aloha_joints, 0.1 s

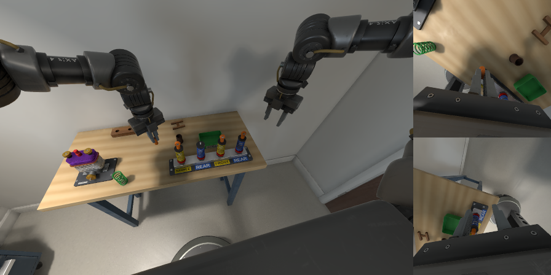R joints 126 48 -126 109 -76 20 25, 489 -381 197, 0 0 -100, -86 -50 0, 45. L joints 110 10 -115 90 -68 19 18, 553 98 139, 0 0 -100, 48 -88 0, 7. Torso joints 740. Base. Camera 126 -19 584, 64 -15 -75, -23 -97 0
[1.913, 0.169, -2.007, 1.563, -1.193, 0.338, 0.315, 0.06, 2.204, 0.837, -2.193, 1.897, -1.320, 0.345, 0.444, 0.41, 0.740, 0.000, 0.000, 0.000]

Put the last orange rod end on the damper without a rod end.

[1.989, 0.068, -1.950, 1.547, -1.230, 0.422, 0.628, 0.00, 2.204, 0.839, -2.193, 1.898, -1.319, 0.343, 0.444, 0.41, 0.741, 0.000, 0.000, 0.000]
